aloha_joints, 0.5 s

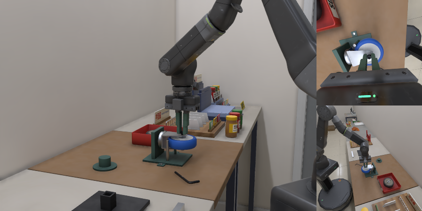R joints -24 42 85 0 53 -100, 551 147 109, 0 0 -100, -83 -56 0, 12. Torso joints 505. Base. Camera -367 689 375, 88 -43 -17, -44 -90 -1
[-0.420, 0.728, 1.491, -0.006, 0.918, -1.742, 0.11, 0.505, 0.000, 0.000, 0.000]

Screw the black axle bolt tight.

[-0.418, 0.728, 1.489, -0.003, 0.920, -0.559, 0.07, 0.505, 0.000, 0.000, 0.000]
